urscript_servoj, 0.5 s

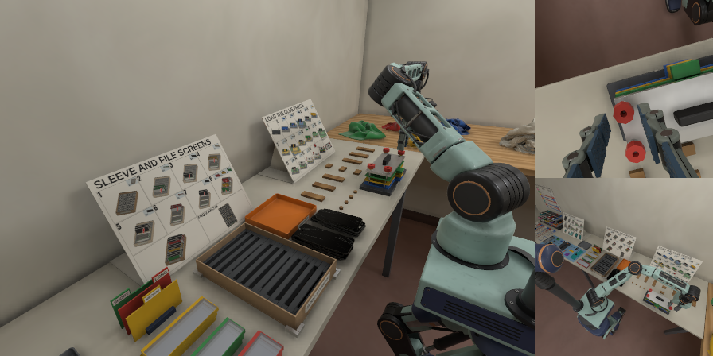R joints 28 60 -76 70 57 88 87, 303 -528 956, 0 0 -100, 1 100 0, 38. Torso joints 280. Base. Camera 81 680 1360, 55 -71 -44, -80 -59 -5
servoj([0.4824, 1.0437, -1.3186, 1.2255, 0.9952, 1.5345, 1.5176])
rq_move(186)
set_torso([0.280])
set_base([0.000, 0.000, 0.0000])

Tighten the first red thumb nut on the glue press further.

servoj([0.4222, 0.9086, -1.2408, 1.3163, 0.8522, 1.4770, 0.6913])
